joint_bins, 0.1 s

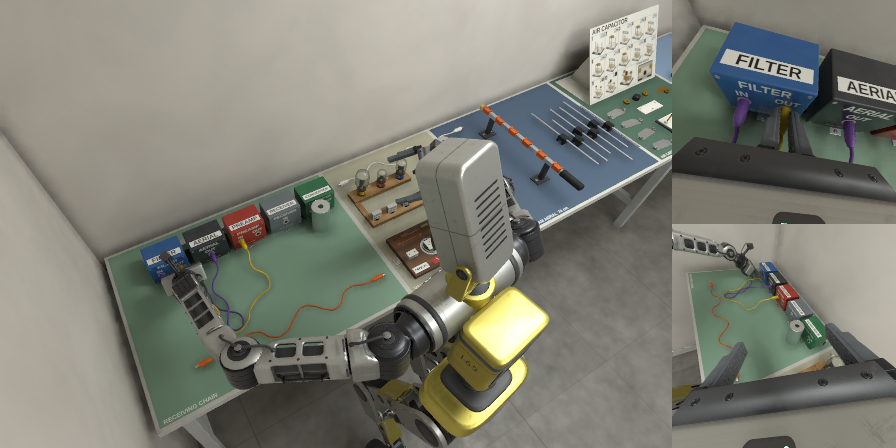R joints 54 42 -12 140 -102 89 2, 375 -110 303, 59 66 -47, 81 -47 35, 110. L joints 80 57 -96 60 -77 25 -14, 662 442 44, 76 -12 -64, -16 -99 -1, 12. Torso joints 330. Base. Camera -154 531 1156, 47 -39 -79, -63 -78 1

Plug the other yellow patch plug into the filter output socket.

128 128 128 128 128 128 128 255 128 128 128 128 129 129 128 117 128 128 128 128
